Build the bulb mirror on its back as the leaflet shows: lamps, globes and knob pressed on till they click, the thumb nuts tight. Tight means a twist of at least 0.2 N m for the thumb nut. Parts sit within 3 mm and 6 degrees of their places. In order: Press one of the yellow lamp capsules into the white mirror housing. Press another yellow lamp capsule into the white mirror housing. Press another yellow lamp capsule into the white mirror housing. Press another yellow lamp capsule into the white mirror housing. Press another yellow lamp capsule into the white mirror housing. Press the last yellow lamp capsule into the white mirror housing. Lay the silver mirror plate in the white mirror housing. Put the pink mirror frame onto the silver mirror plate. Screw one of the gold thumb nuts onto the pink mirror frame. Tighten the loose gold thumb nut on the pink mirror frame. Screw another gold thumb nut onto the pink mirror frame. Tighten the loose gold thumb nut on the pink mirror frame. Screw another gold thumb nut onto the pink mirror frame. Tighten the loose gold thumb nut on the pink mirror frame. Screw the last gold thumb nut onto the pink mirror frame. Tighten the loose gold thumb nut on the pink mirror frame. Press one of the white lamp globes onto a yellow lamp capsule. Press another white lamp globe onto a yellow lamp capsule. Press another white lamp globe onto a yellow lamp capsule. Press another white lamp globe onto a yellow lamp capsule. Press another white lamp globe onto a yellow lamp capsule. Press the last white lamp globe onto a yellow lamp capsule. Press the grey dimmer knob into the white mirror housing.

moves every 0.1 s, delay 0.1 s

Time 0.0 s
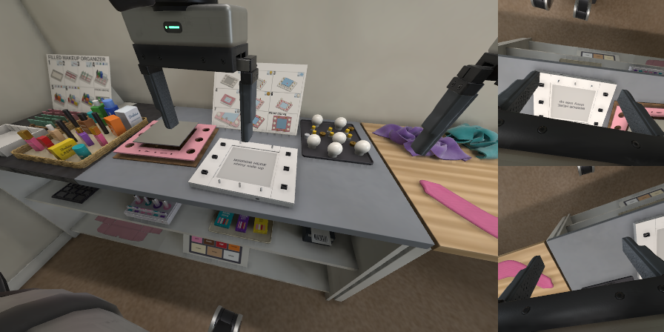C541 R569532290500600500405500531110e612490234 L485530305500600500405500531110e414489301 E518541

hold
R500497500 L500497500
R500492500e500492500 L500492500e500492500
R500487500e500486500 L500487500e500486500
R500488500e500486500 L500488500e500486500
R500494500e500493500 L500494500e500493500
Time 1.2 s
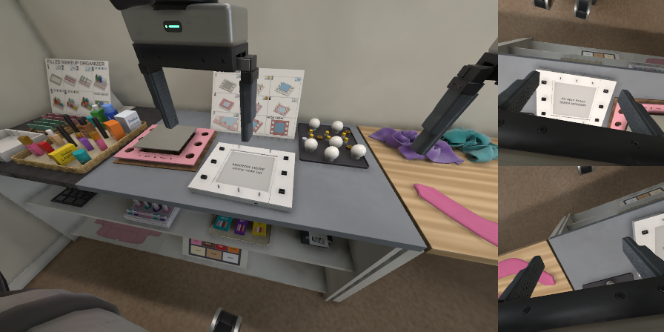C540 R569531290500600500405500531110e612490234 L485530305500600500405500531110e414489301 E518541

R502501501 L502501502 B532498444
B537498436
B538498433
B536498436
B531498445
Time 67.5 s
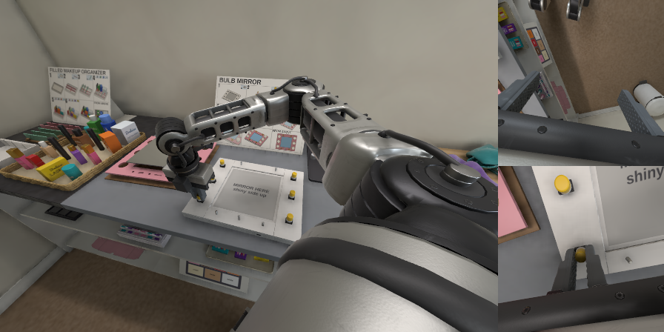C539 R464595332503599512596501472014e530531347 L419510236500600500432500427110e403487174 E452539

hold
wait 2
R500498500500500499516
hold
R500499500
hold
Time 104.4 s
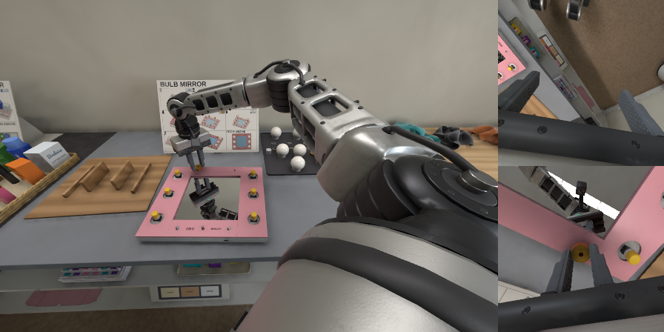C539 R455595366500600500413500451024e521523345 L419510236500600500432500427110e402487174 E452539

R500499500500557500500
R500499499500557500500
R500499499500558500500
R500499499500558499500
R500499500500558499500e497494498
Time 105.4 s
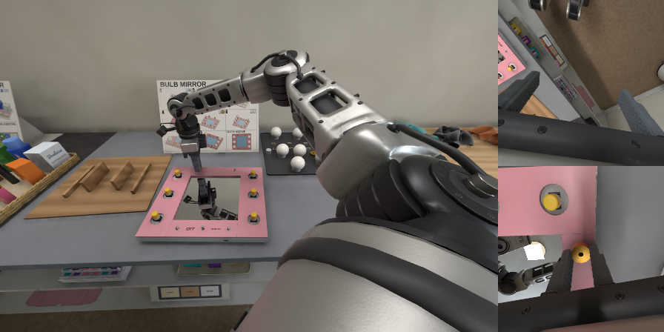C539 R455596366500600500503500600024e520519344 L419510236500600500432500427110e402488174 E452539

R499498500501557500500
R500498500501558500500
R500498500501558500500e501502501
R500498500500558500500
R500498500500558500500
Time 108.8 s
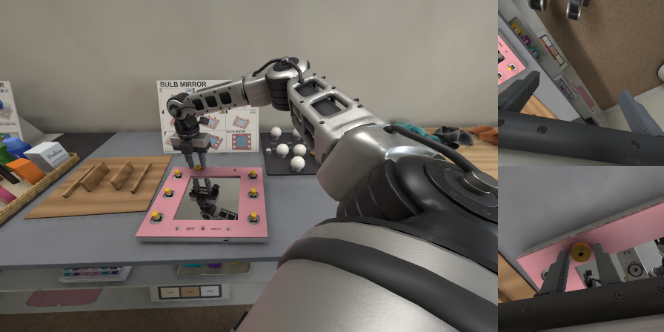C539 R455596366501600499600499504035e521522345 L419510236500600500432500427110e402488174 E452539

R500500499500442501500
R500500500500442501500
R500501500500443500500
R500501500500443500500
R500501500500442500500e500500500
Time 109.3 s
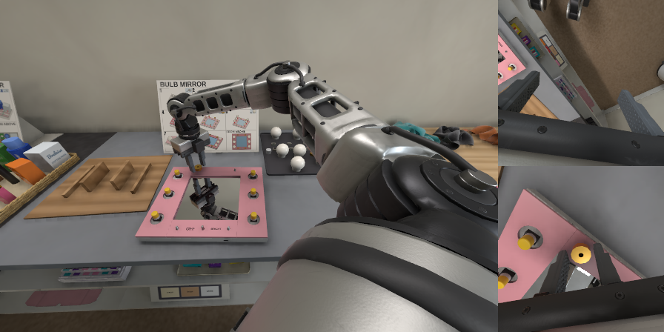C539 R455596366500600500536500593035e522525345 L419510236500600500432500427110e402487174 E452539

R500501500500442500500
R499500500500443500500
R500501500499443500500
R500500500499443500500
R500500500500442500500
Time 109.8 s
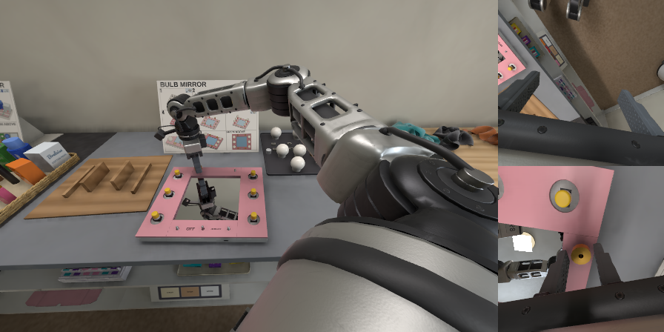C539 R455596366500600500436501577035e522526345 L419510236500600500432500427110e402488174 E452539

R500501500500442500500
R500501500500443500500
R500500501499443500500e499501500
R500501500499443500500
R500501500500442500500
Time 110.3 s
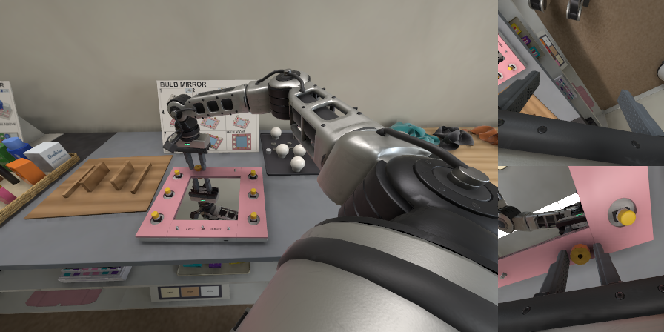C539 R455597366501600500400501493035e522528345 L419510236500600500432500427110e402488174 E452539

R500501500500442500500
R500500500500444500465
R500500500500462500500
R500500500500484500500
hold
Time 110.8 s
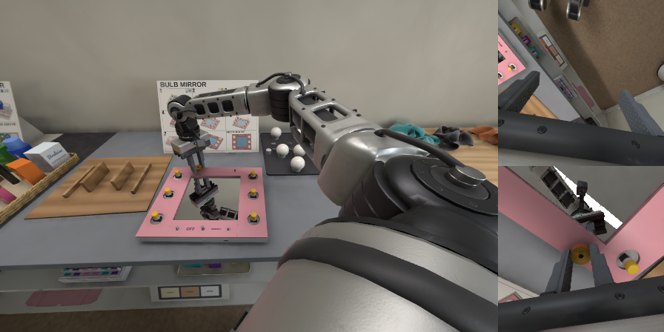C539 R455597366500600500441500419024e522529346 L419511236500600500432500427110e402488174 E452539

R500500500500502500500
R500500500500519500500e498497500
R500500500500541500500
R500500500500554500500
R500500500500557500500
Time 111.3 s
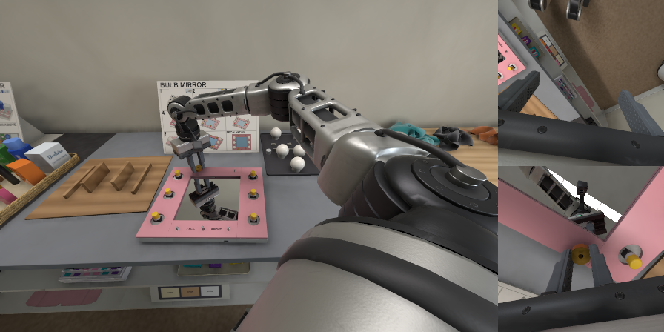C539 R455597366500600500410500456024e522529346 L419511236500600500432500427110e402488174 E452539

R500500500500558500500e500494499
R500500500500558500500
R500500500500558500500
R499500500500557500500
R499500500501557500500
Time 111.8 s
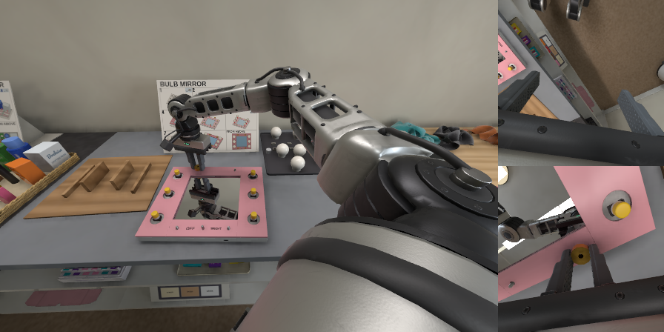C539 R455597366500600499413500548024e522526345 L419510236500600500432500427110e402487174 E452539

R499500500501558500500
R499500500500558500500
R499500500500557500500e499494499
R499500500500557500500
R499500500500557499500
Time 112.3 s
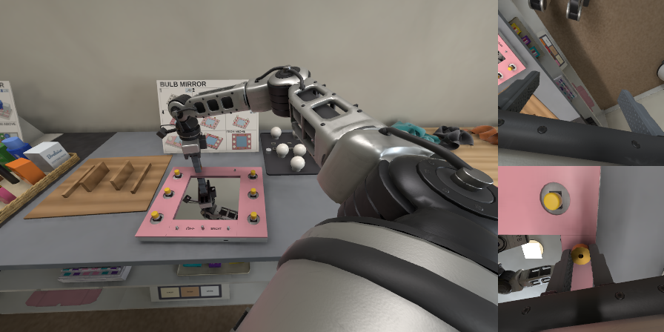C539 R455597366500600500499500600024e522525345 L419510236500600500432500427110e402488174 E452539

R499500500500558499500
R499500500501558500500
R499500501501557500500
R499500501500557500500
R499500501501558499500e498494498
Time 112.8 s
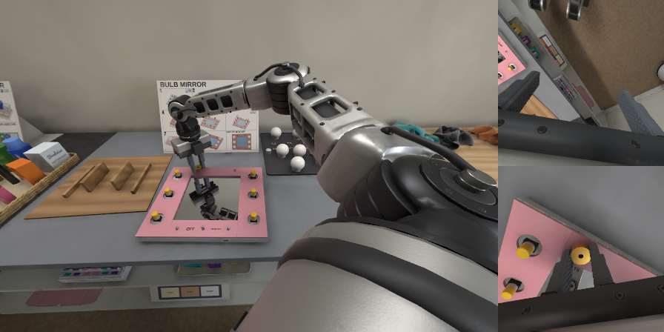C539 R455597366500600499591500541024e521524345 L419510236500600500432500427110e402488174 E452539

R499500501501558499500
R500500501500557499500
R500500501500557500500
R500500501500558499500
R500499501500558499500e496493498
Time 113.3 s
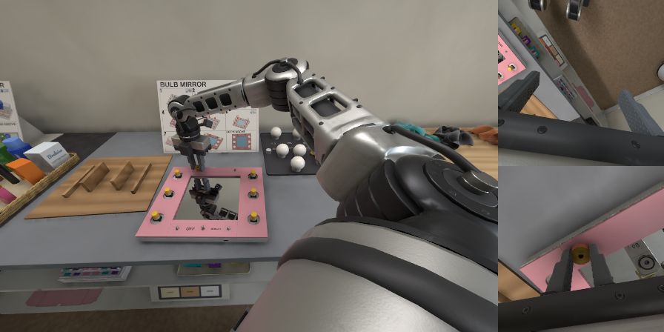C539 R455597366500600499580500440024e520522345 L419510236500600500432500427110e402488174 E452539

R500499501501558499500
R500499501501556499500
R500499501500538500500
R500499500500516500500
hold
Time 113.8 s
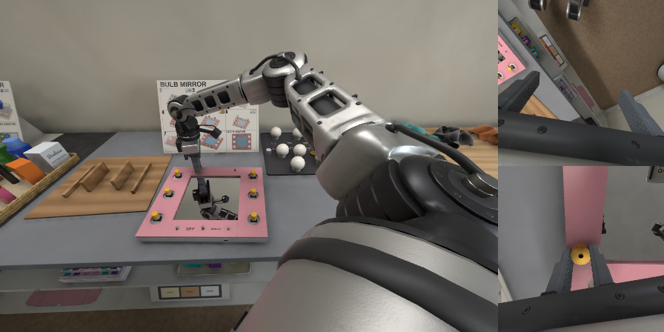C539 R455597366500600500517500401024e519520344 L419510236500600500432500427110e402488174 E452539

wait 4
R501498500
hold
hold
R500498500500500500511
hold
hold
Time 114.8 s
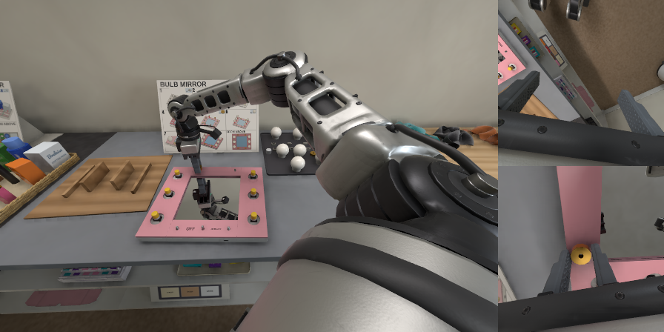C539 R455596366500600500516500401035e519519344 L419510236500600500432500427110e402488174 E452539

hold
R501501500500499500500
R501501500500481500500
R500500500500458500500
R500500500500446500500
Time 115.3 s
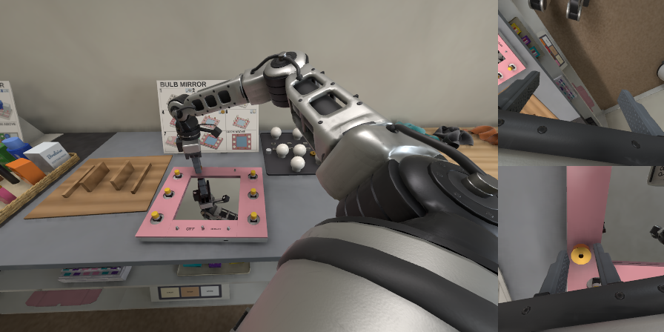C539 R455597366500600500544500410035e520520344 L419510236500600500432500427110e402488174 E452539

R500500500500443500500
R500500500500443500500e501501500
R500500500500443500500
R500500500500442500500
R500501500500442500500
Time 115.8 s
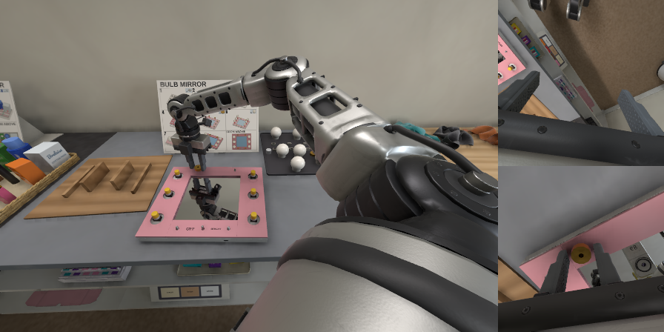C539 R455597366500600500600500494035e521522345 L419510236500600500432500427110e402488174 E452539

R500500500500443500500
R500500500500443500500
R500500500500443500500
R500500500500442500500e501500500
R500500500499442500500
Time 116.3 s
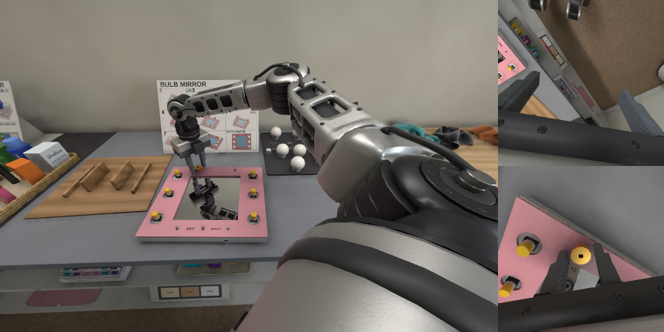C539 R455597366500600500555499584035e521524345 L419510236500600500432500427110e402488174 E452539

R500500500499443500500
R500501500500443500500
R500500500500442501500
R500500500500442500500
R500500500500443500500
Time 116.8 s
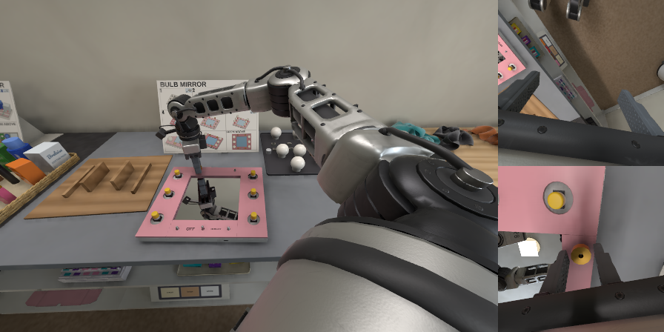C539 R455597366500600500454500589035e522526345 L419510236500600500432500427110e402488174 E452539

R500500500499443500500e498500500
R500500500499443500500
R500500500500442500500
R500501500500442500500
R500500500500443500500
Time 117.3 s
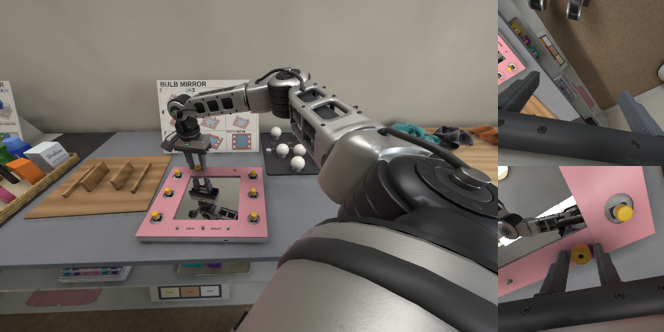C539 R455597366500600500400500503035e522527346 L419510236500600500432500427110e402487174 E452539

R500500500500443500500
R500500500500443500500
R500500500499444500465e499501500
R500500500499461500500
R500500500500484500500
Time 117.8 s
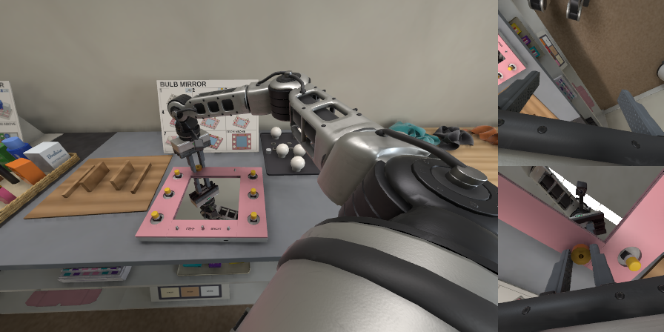C539 R455597366500600499439500420025e522528346 L419510236500600500432500427110e402487174 E452539

hold
R500500500500501500500
R500500500500519500500
R500500500500542500500
R500500500500554500500
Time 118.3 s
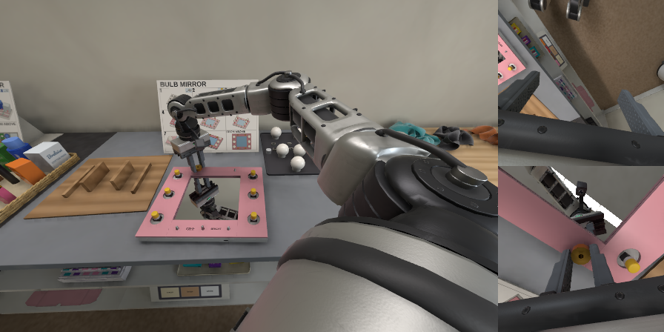C539 R455597366500600500421500439025e522528346 L419510236500600500432500427110e402487174 E452539

R500500500501557500500e498496500
R500500500501557500500
R500500500500557500500
R500500500500558500500
R500500500500558500500e499494499
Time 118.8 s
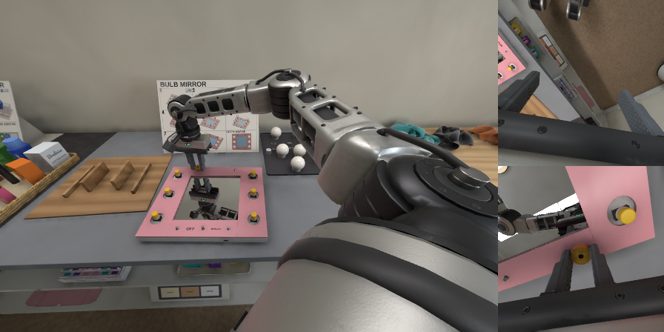C539 R455597366500600500408500539025e522527346 L419510236500600500432500427110e402487174 E452539

R500500500500558500500
R500500500500557500500
R500500500500557500500
R500500500500558499500
R500499500500558499500
